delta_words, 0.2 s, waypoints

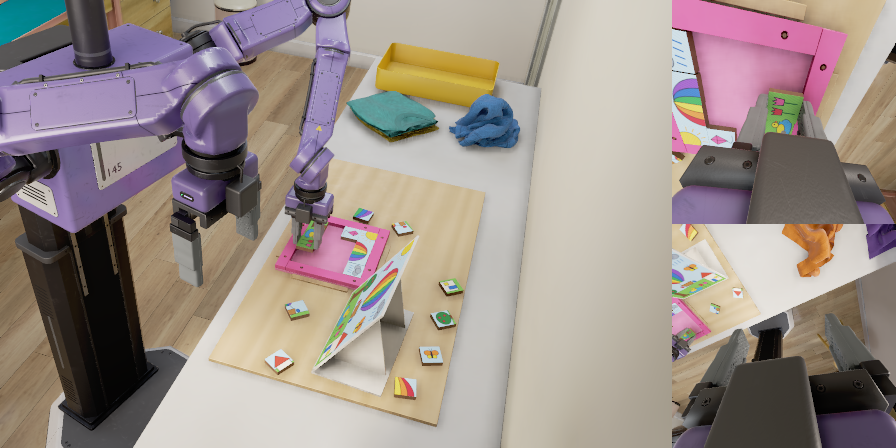R -104 526 606, 0 100 0, -53 0 -85, 94. L 1 937 1130, 0 100 0, -96 0 29, 38. Base. Camera 1781, 4 62 78, 100 -7 0

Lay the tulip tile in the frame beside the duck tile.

R right 0 L down 5 away 1 close 11 B500500500
